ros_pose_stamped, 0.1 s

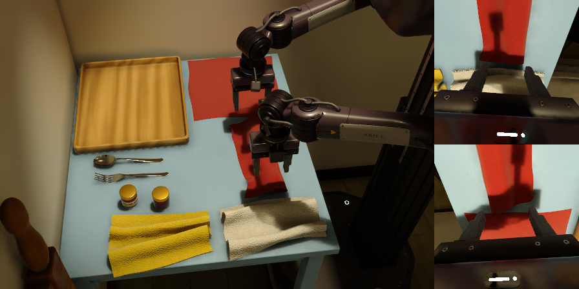R 333 -154 89, -3 0 -100, 100 0 -3, 75. L 323 79 89, -3 0 -100, -100 0 3, 63. Base. Camera 549 809 1039, -8 -65 -75, -99 12 0
right_pose: {position: {x: 0.3326, y: -0.1542, z: 0.0885}, orientation: {x: -0.708, y: -0.706, z: 0.012, w: 0.010}}
right_gripper: {position: 0.0749}
left_pose: {position: {x: 0.3228, y: 0.0793, z: 0.0894}, orientation: {x: 0.706, y: -0.708, z: -0.009, w: 0.009}}
left_gripper: {position: 0.0631}
base: {forward: 0.0000, left: 0.0000, turn_left: 0.000}

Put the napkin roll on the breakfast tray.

right_pose: {position: {x: 0.3134, y: -0.1560, z: 0.0821}, orientation: {x: -0.708, y: -0.706, z: 0.000, w: 0.003}}
left_pose: {position: {x: 0.3040, y: 0.0806, z: 0.0831}, orientation: {x: 0.706, y: -0.708, z: 0.001, w: 0.002}}
